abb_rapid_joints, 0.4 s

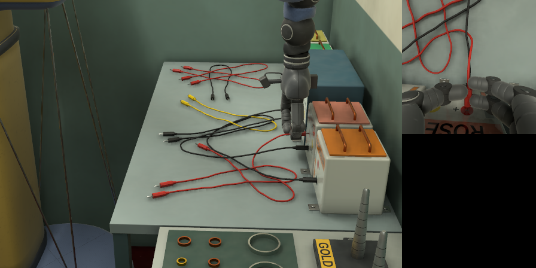R joints 83 51 -108 92 -66 -7 40, 772 -404 70, 3 0 -100, -2 100 0, 1, tips 0 -13 158, 15 7 160, -15 12 160. Torso joints 889. Base. Camera 604 -1704 682, -4 90 -43, 100 5 0
MoveAbsJ [83.4,50.6,-107.6,91.8,-66.0,-6.5,39.5], vmax, fine, tool0;
g_MoveTo 0.6;
Set_thumb [0.0,-13.4,158.1];
Set_index [15.2,7.5,159.7];
Set_middle [-15.2,11.8,159.6];
Set_torso [889.1];
Set_base [0.0,0.0,0.0];

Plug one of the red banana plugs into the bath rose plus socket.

MoveAbsJ [83.5,49.7,-107.3,90.1,-66.2,-6.0,38.8], vmax, fine, tool0;
g_MoveTo 0.0;
Set_thumb [0.0,8.8,143.4];
Set_index [15.2,-10.5,148.8];
Set_middle [-15.2,-7.2,148.8];
Set_base [-0.1,0.0,0.0];
